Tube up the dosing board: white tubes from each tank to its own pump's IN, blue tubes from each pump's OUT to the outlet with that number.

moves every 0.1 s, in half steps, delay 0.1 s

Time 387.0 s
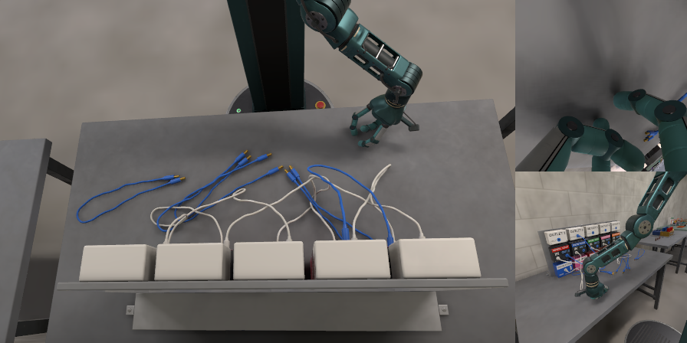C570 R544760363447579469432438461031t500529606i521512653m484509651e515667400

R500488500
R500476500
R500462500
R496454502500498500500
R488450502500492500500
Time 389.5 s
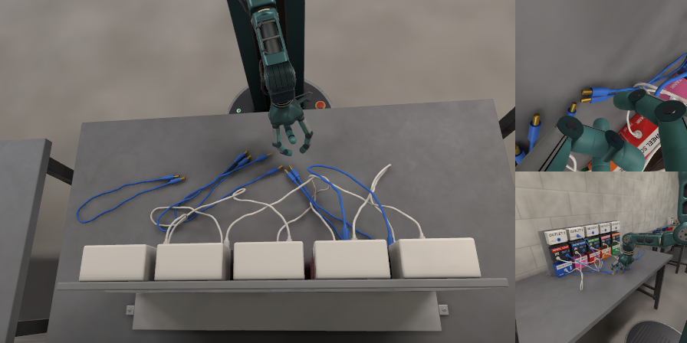C570 R493746345520578440524437426031t500529606i521512653m484509651e477677431

R493524440500468502500
R497518452502476502500
R499512464500482500500
R500504482500490500500
R500500494
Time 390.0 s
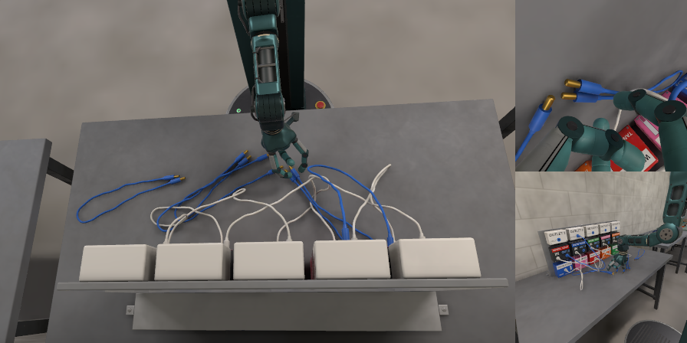C570 R493751334531578445538437433031t500529606i521512653m484509651e478678418

hold
hold
R508512488504498502500
R514524476506496504500
R517530472506496504500
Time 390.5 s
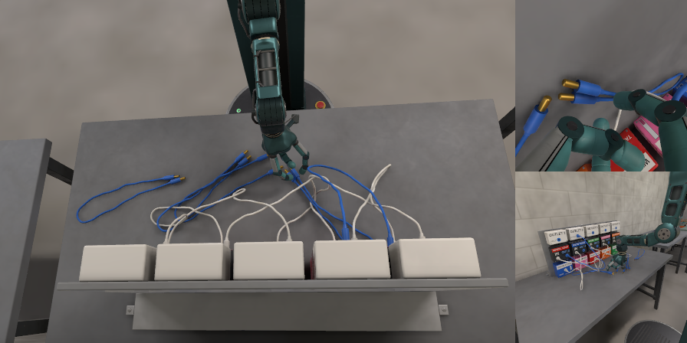C570 R494753332531579448541439432031t500529606i521512653m484509651e479677413

R512528480506496502500
R506524490
R502516498
R500508502
hold
